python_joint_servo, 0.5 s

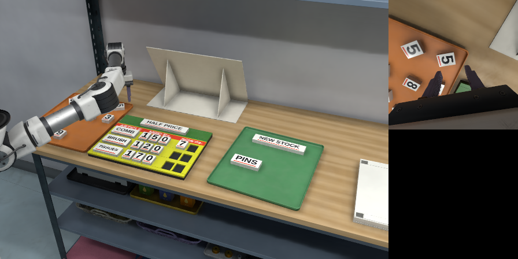R joints 11 102 -93 71 -77 91 -5, 803 262 941, 1 0 -100, 91 -42 0, 54. Torso joints 593. Base. Camera 103 -1171 1801, 51 67 -55, 79 -61 -1
arm.servo_j([0.194, 1.788, -1.622, 1.245, -1.351, 1.586, -0.093])
arm.gripper.move(0.054)
torso.move(0.593)
base.move(0.000, 0.000, 0.000)

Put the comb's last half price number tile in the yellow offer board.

arm.servo_j([0.136, 1.776, -1.637, 1.208, -1.358, 1.571, -0.017])
